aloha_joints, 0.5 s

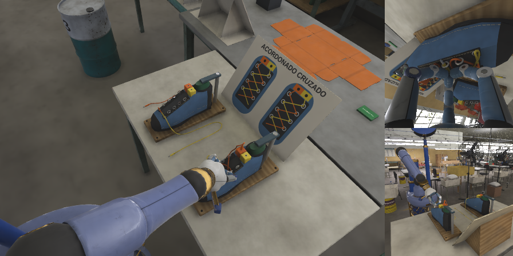R joints 66 27 66 127 -16 5 -123, 556 16 123, 61 29 -74, -56 81 -15, 1, tips 0 -10 132, 10 5 133, -4 2 133. Torso joints 453. Base. Camera 279 -277 856, 31 53 -79, 86 -50 0
[1.152, 0.475, 1.157, 2.215, -0.273, 0.084, -2.153, 0.01, 0.000, -0.010, 0.132, 0.010, 0.005, 0.133, -0.004, 0.002, 0.133, 0.453, 0.000, 0.000, 0.000]

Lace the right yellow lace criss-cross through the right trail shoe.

[1.174, 0.485, 1.168, 2.211, -0.280, 0.094, -2.162, 0.00, 0.000, -0.008, 0.131, 0.007, 0.003, 0.131, 0.001, 0.000, 0.130, 0.453, 0.000, 0.000, 0.000]
